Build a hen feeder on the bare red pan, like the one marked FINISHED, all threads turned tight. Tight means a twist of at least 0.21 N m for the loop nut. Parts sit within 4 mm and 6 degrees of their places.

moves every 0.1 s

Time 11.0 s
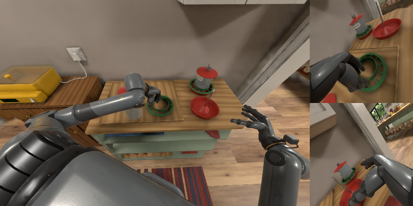C549 R601602321442526578580500560096t517487622i529606623m506607625r482607621e563623197 L499615352500600500436500423025t517474623i525432625m506433624r487460567e401587298 E525549

L500502500
hold
hold
hold
L501507500
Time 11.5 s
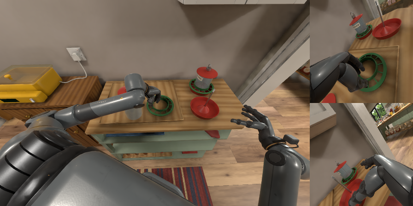C549 R601601321442526578580500560096t517487622i529606623m506607625r482607621e563623197 L499615352500600500436500423025t517474623i525432625m506433624r487460567e401587298 E525549

L502513500
L502520501
L501524501
L500523500
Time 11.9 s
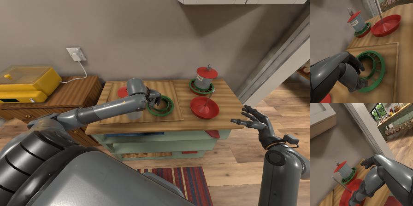C549 R601601321442526578580500560096t517487622i529606623m506607625r482607621e563623197 L500621352500600500436500423025t517474623i525432625m506433624r487460567e402590297 E525549

L500519500t500498501i500504500m500502501
L501514500t500496501i499506500m500504501
L500510500t500495500i499506500m500505500
Lt500494500i499506500m500506500
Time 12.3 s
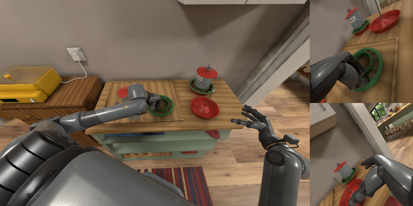C549 R601601321442526578580500560096t517487622i529606623m506607625r482607621e563623197 L500628352500600500436500423019t517472624i525437625m506435625r487460567e402592295 E525549

Lt500494500i499506500m500506500
Lt500495500i499506500m500500499
L500502500t500494500i499507500
Lt500498499i500503499m500501499
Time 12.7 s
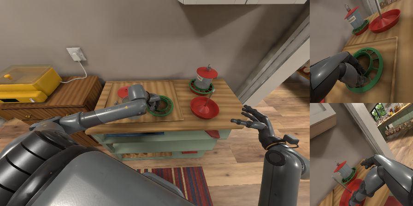C549 R601601321442526578580500560096t517487622i529606623m506607625r482607621e563623197 L500629352500600500436500423007t517465624i524444626m506439624r487460567e402592295 E525549

Lt501486495i499507497m500509498r500500499
Lt503474488i499513493m500515494r500500497
Lt505466483i499516492m500518492
Lm500517491r500500497
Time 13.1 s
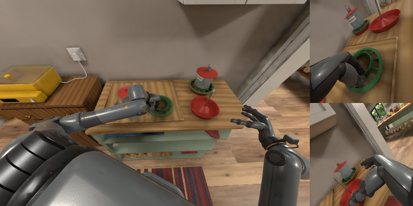C549 R601602321442526578580500560096t517487622i529606623m506607625r482607621e563623197 L500629352500600500436500423003t517463623i524446624m506441624r487460565e402592295 E525549

Li499517492m500518491r500500497
L500501500r500500497
L500498500r500500497
L500494500
